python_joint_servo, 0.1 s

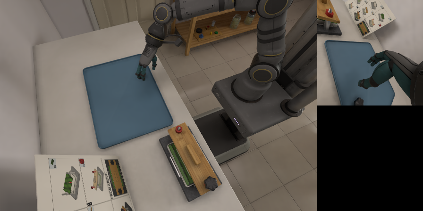R joints 52 17 22 94 31 53 -74, 490 -166 143, 0 -1 -100, 89 45 0, 55, tips 13 6 104, 20 73 105, 5 73 106. Torso joints 505. Base. Camera 630 265 674, -20 -45 -87, -92 39 1
arm.servo_j([0.912, 0.303, 0.392, 1.644, 0.541, 0.925, -1.293])
arm.gripper.move(0.055)
arm.move_thumb(0.013, 0.006, 0.104)
arm.move_index(0.020, 0.073, 0.105)
arm.move_middle(0.005, 0.073, 0.106)
torso.move(0.505)
base.move(0.000, 0.000, 0.000)

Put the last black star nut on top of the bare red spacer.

arm.servo_j([0.961, 0.451, 0.357, 1.539, 0.528, 0.941, -1.394])
arm.move_thumb(0.012, 0.006, 0.105)
